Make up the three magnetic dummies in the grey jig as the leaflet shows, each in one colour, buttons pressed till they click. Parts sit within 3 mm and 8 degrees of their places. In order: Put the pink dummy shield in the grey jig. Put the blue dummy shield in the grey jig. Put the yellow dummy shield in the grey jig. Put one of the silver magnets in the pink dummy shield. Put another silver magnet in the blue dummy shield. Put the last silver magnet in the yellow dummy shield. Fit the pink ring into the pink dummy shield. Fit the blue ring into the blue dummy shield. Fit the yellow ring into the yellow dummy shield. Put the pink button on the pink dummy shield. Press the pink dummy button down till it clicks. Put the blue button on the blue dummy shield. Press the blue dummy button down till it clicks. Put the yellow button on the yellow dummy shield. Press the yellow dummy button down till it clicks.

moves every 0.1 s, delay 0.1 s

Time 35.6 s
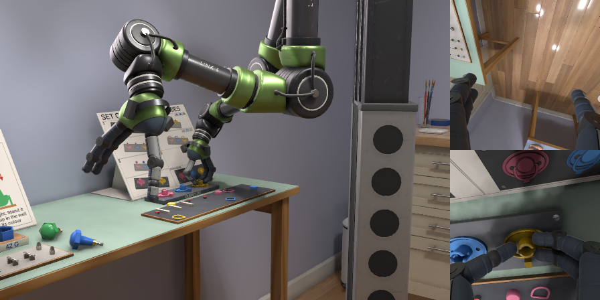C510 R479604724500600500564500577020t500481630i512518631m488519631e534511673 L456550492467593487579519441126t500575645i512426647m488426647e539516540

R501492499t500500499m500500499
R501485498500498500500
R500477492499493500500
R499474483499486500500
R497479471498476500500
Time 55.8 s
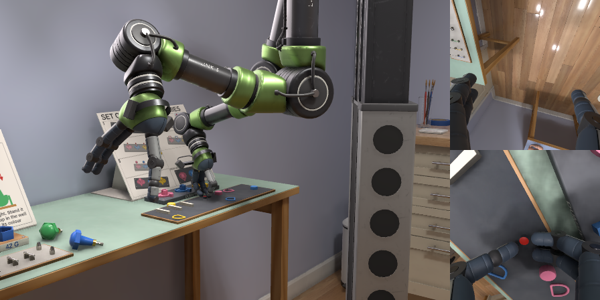C510 R487606687512599494455510589016t500483630i512516631m488516630e534514660 L456550492467593487579520441126t500575645i512426647m488426647e539516540

R500500500
R500500499
hold
R500499499
hold
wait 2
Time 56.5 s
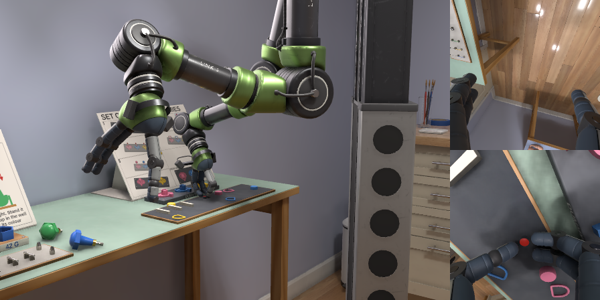C510 R486606687512599494455510589016t500483630i512516631m488516630e534514660 L456550492467593487579519441126t500575645i512426647m488426647e539516540

R501500501
hold
hold
R501499500
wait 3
Rt500506499i500495500m500495500
hold
Ri500495500m500495500
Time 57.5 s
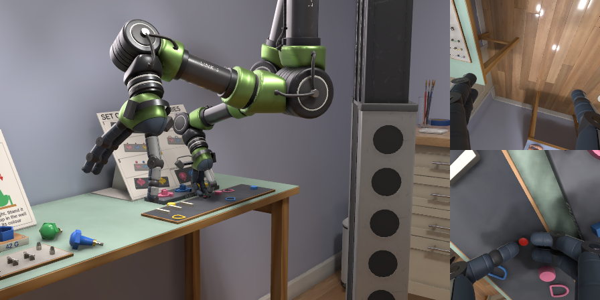C510 R486606687512599494455510589012t500485630i512514631m488514631e534514660 L456550492467593487579519441126t500575645i512426647m488426647e539516540

Rt500505500i500495500m500495500
Rt500504500i500495500m500495500
Rt500504500i500495500m500495500
Rt500499500i500500499m500495500
Rt500502498i500498498m500500499
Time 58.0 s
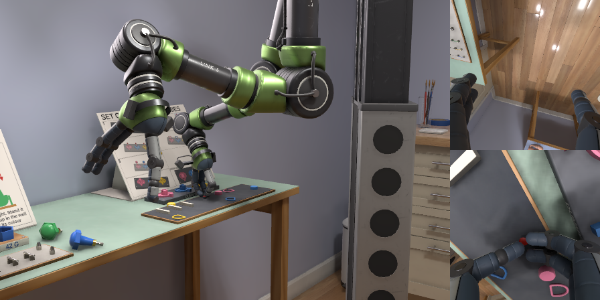C510 R486606687512599494455510589001t500491630i512510632m488507631e534514660 L456550492467593487579519441126t500575645i512426647m488426647e539516540

hold
R501500500t500503499i500497499m500501499
hold
hold
R501493500501500502500
R501485501502501503500
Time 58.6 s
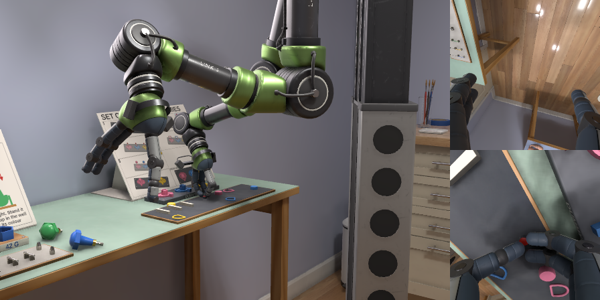C510 R486606687512599494455510589001t500491629i512510631m488507630e534514660 L456550492467593487579519441126t500575645i512426647m488426647e539516540

R501475505505506506500
R501469511506514508500
R499474523502525504500
R496483535496534498500
R493493543493540495500
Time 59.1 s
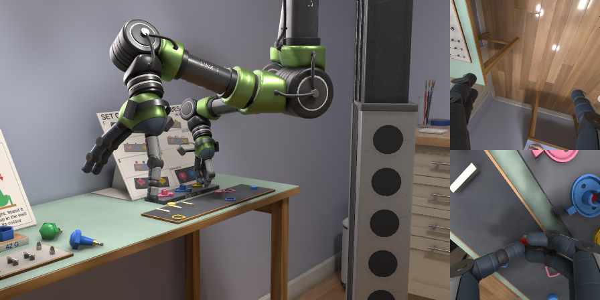C510 R486596691504600499469502595001t500491629i512511632m488507630e541516655 L456550492467593487579520441126t500575645i512426647m488426647e539516540

R493498545494543496500
R494500544497543498500
R495499543499543499500
R496499542500539500500
R497500539500533500500
